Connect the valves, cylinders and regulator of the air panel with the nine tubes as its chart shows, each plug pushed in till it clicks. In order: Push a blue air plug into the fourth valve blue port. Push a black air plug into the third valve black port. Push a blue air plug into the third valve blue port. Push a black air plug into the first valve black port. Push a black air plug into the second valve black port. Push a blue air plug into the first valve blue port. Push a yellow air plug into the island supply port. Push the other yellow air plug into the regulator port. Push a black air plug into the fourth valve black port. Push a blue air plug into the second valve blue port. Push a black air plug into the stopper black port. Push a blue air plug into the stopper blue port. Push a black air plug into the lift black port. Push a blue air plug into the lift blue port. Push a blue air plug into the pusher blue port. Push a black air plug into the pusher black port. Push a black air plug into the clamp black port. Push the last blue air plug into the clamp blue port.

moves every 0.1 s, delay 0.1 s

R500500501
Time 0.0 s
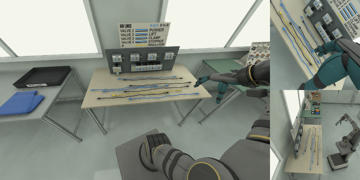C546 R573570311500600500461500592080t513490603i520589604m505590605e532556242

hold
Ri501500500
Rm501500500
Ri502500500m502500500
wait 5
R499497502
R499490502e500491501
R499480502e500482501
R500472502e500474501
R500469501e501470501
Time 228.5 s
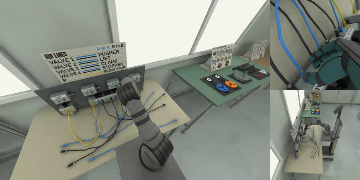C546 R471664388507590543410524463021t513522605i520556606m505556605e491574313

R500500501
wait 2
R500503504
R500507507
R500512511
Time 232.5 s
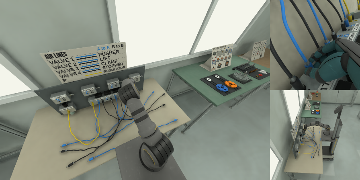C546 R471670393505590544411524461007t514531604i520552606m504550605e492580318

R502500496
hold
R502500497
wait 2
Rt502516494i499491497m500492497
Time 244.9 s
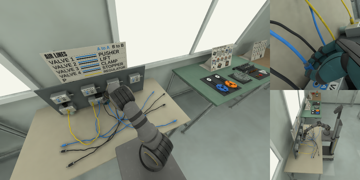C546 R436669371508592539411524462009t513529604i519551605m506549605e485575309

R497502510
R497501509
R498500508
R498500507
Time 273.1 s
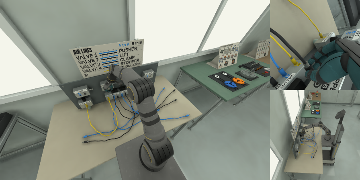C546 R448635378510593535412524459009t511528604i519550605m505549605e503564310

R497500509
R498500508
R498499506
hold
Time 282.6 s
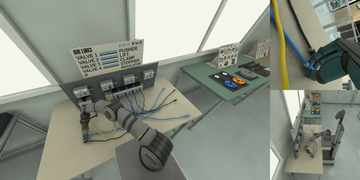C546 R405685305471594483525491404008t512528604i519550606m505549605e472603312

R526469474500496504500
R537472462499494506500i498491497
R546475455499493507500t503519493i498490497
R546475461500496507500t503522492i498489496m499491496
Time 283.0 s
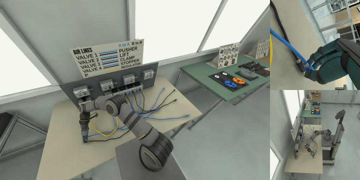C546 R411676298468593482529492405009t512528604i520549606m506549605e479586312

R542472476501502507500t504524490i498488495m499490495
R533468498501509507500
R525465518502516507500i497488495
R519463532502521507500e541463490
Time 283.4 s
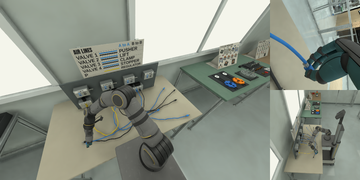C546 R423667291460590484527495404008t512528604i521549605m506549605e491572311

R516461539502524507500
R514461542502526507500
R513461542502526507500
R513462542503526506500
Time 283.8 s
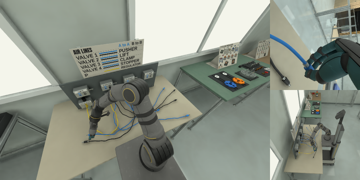C546 R427656302451587498502499400008t512528604i521549605m506549605e503561306

R512465542504526505500t504521492i497489496m498491496
R512469543504526503500t504519493i498490496m499492496
R512474543505526501500t503518494m499493497
R511477543506526500500t503517494i498490497
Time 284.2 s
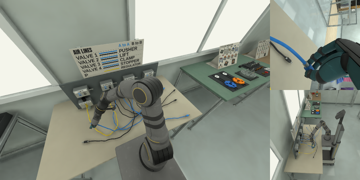C546 R431645316448584515475502403009t512528604i520549606m506549605e511555299

R511479543506526499500i498491497
R511480543507526498500
R511480543507527498500
R510480543507527498500
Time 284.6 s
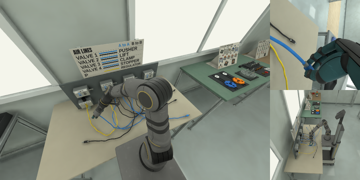C546 R435638331457583536447510416009t512528605i520550606m505549605e514552293

R510479543507527498500
R510480544507526498500
R510481544507526498500
R510483545506526499500t502518493i498489496
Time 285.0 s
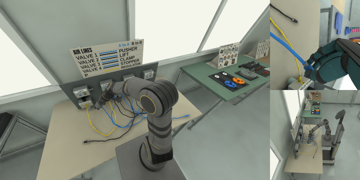C546 R438633343470581550429516432009t512528605i521550606m505549605e515551288

R510486545507527499500t503521492i497488495m500492496
R510489545506526498500t503523491i497487495m499491496
R509492544504524497500t503524490
R505496541499520496500
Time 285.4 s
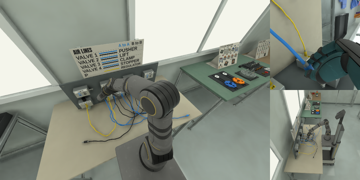C546 R441629356487578561413521455008t512528604i520549606m505549605e514551289

R500502536492514494500
R496507531486508492500t503521491i498488495
R494511527481504490500t503519493i498489496m500493497
R494512522481502491500t503521492i498488495m500492496
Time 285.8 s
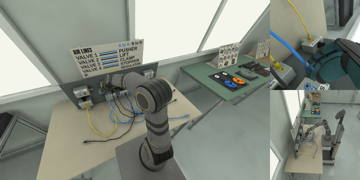C546 R442629367500583556409523466008t512528604i520550606m504549605e510555298

R496511516485501493500t504523490i497487494m500490495
R498508510490500495500
R499504506i497487495m500491496
R500501503t502517494i498490497m500494498
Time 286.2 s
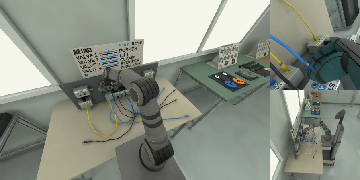C546 R441633371507590542410524463008t512528604i520550605m505549605e505560305

R500500501499500500500
Rt502516494
Ri499489496
hold
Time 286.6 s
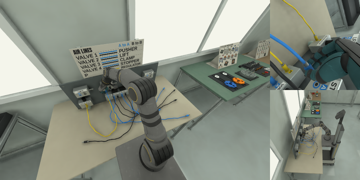C546 R440633372508591541410524463009t512528604i520550606m506550605e505561306

hold
hold
hold
hold
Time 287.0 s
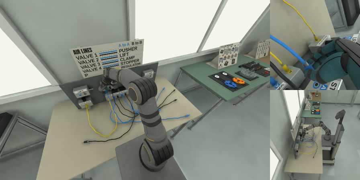C546 R440633372508591541410524463009t512528604i521550606m506550605e505561306

hold
hold
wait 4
R500500503498501499500
R499501505497502499500
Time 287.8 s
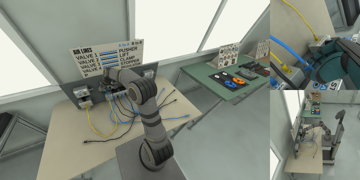C546 R440633372508591541410524463009t512528604i521550606m506550605e505561306

R498503509495504498500
R497504511494505498500
R496504512495505498500
R497503512496504498500
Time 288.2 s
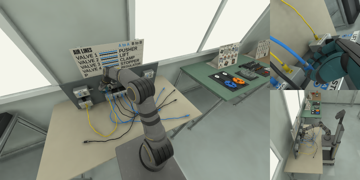C546 R440634374511593536410524465009t512528604i521550606m506550605e503564309

R497502511
R497500509
R497499508
R498499506
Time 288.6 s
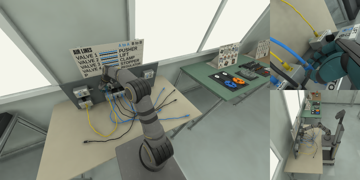C546 R439635377513593533409525467009t512528604i521550606m506550605e501567312

hold
hold
Rt503518493i497488495m499492496
Rt503520492i497487494m499491495
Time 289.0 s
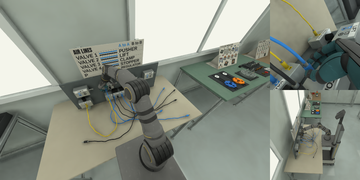C546 R438635378513593533409525467009t512528604i521550606m506550605e500568313

Rt503523491i497486494m499490495
hold
hold
hold
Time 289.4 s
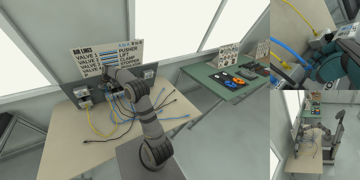C546 R438635378513593533409525467008t512528604i521549605m505549605e500568313

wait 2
R500500505500499500500t503526488i496484493m499489494
R499500508500498500500t504529486i495483492m499488494
R498500511500497500500m499487494
R498500513500497500500t504529486
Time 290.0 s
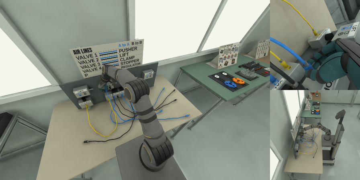C546 R438635379513594533410525465007t514529604i514549605m505549605e500569314

R499499515501497500500i502483493
R500500516501497500500
R500501515t499528486
R501502511
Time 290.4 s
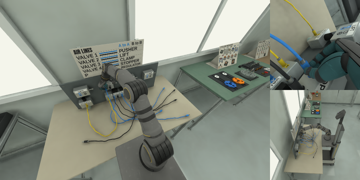C546 R437634382512594533411525462000t515535602i515547604m505549605e498572317

R501505505501502500500t500518492i503489496m499489494
R501505501501504500500t500512495i503491497m499491495
R502505500t499507497i502494498m499494497
Rt499502499i500496499m500497499
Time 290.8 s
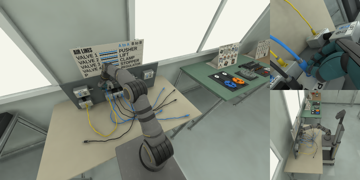C546 R437633381512593534410525465000t515535603i519547605m505547604e499571316

Rt499500500i500498500m500499500
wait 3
Rt500501500i500500499
Rt500499500i500501500m500501500
Ri500502500m500502500
Rt500498500i500502500m500503500
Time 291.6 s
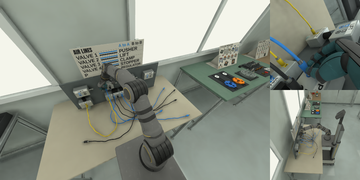C546 R437634381512593534410525465001t514534603i519547605m505548604e499570315

Rt500496500i500503500m500503500
Rt500492501i500508500m500506500
Rt499488502i501509501m500506501
Rt499488502i501508500m500505501
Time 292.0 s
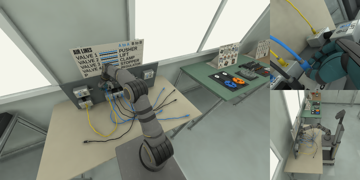C546 R437635381513593534410525465014t514527603i519554605m505553604e499570315

Rt499493501i501503500m500504501
R500500500t500499501i500499500m500504501
R501500498501499501500t500502500
R502501496503498502500
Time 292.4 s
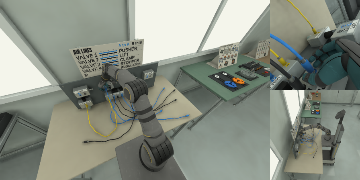C546 R437635381513593534410525465023t513521605i520557605m505557605e499570315

R504501495504497502500
R504501494504497502500m500499500
R503500496503498501500
hold
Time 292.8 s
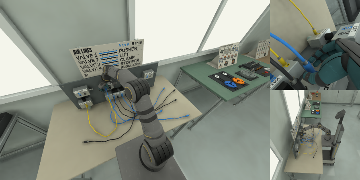C546 R438635379510592538410525463021t513522604i520556605m505557605e501567313

hold
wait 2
Rt500504500i500495500m500495500
hold
Rt500504500i500495500m500494500
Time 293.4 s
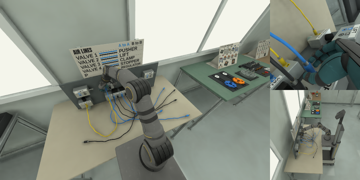C546 R438635379510592539410525463017t513524604i520554605m505554606e501567312

Rt500504500i500495500m500494500
Rt500504500i501500500m500494500
Rt500505499i500497499m500497499
Rt502517493i498491496m500492495
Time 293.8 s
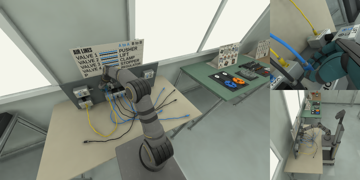C546 R438635379510592539410525463010t513528604i520550605m505550606e501567312

Rt503528487i497485494m499486492
R501500503500499500500t504530485i497484493m499484491
R501500506500498500500i497483493
R501500510500497500500t504529485
R500500514500496501500
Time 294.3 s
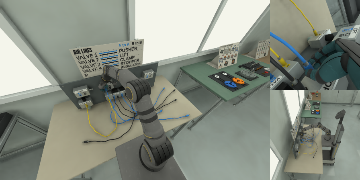C546 R438635380509592538411525461007t514530603i517551605m503549605e501568314

R500500515501496501500i499482492
hold
R501501509501500500500t499527486i500481492m501484491
R501502503501504500500t500527486i502482493m501484492
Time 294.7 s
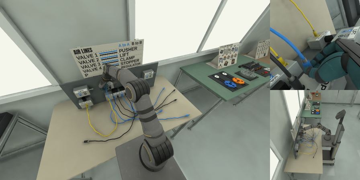C546 R437635382507592538413524458006t517531603i513551605m503549605e501570316

R501502501501505500500
hold
hold
R502501502
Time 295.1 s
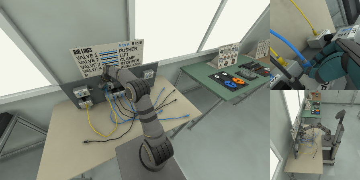C546 R437635381508592539411524461006t517531603i516551605m502549605e501568314

hold
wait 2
Rt500515494i501490497m502492496
Rt501500500i500499500m500499500
Rt500499500i500501500m500501500
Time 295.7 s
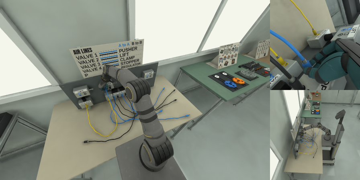C546 R437635381508592539411524461008t518530603i516552606m503549605e501568314

Rt499499500i499501500m499502500
Rt499499500i499502500m499502500
Rt500498500i499502500m499503500
Rt498494500i501504499m500506500
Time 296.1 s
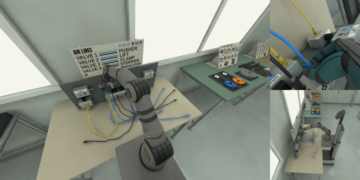C546 R438635381508592539411525461012t517528604i515554606m502551605e501568314

Rt497494500i503504499m501507500
Rt497496501i503503500m503507501
Rt497498501i503500500m503505501
R500500499m503502500
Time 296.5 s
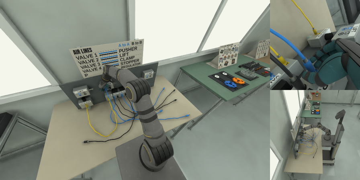C546 R438635381509592539411525462023t514522604i518558605m504559605e501568314

R501500497500501500500i502498500m501498500
R502500495500502500500i501499500
R502500494
R502500495m500499500
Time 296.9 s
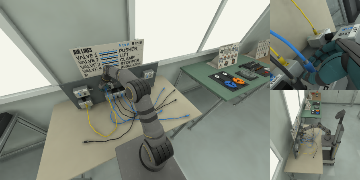C546 R438635380509592539410525463022t513522605i520556605m505557605e501567313

R502500497500501500500
hold
hold
R501499500
hold
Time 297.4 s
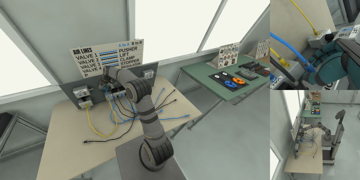C546 R438635379510592539410525464021t513522605i520556605m505556605e502566312

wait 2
Rt500503500i500498500m500497500
Rt500506500i500495500m500495500
Rm500495500
Rt500505500i500495500m500495500
Rt500505500i500499500
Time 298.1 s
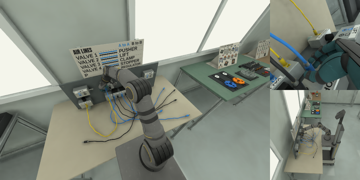C546 R438635379510592539410525464012t513527605i520552606m505552606e502566312

Rt500506498i499497499m500497498
Rt502519493i498491497m499491496
Rt504529485i498485494m499486492
Rt504531484i498484493m499484492
R500500503500499500500i497483493m499484492
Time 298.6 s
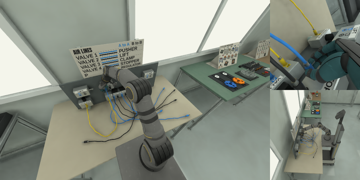C546 R438635379510592539410525464008t513530604i521551605m506550605e502566312

R500500506500498500500
R500500509500497500500
R500500511500497500500
R499501513500497500500
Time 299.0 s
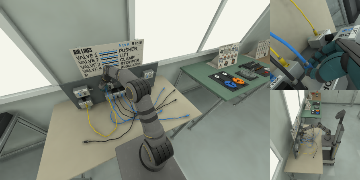C546 R438635380509592539411525461008t515531604i519551605m508550605e501568314

R499501515501497501500
hold
R500501511
R500501506501502500500
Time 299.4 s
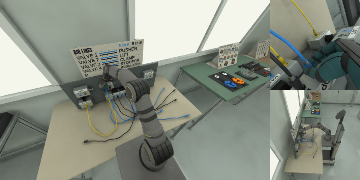C546 R437635382507592539412524458007t517531604i519552605m509551605e501570316

R500501501501504500500
R500501500501505500500
hold
hold
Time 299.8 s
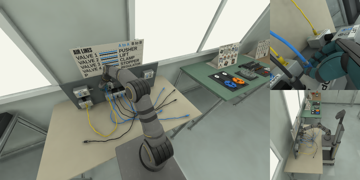C546 R438635381509592539411525462007t516531604i519551605m508551605e501568314

Rt502530484
hold
R501501503500500500500
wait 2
Rt502523489i499487495m497488494
Rt500508497i500495498m498496498
Rt500499500i500501500m500501500
Rt500499500i499501500
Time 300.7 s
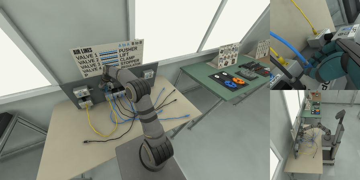C546 R438635381509592539411525462009t516530604i520552605m508551605e501568314

Rt500499500i499502500m501502500
Rt500498500i499502500m501502500
Rt499494500i499505500m500505500
Rt498493500i500504500m499505500
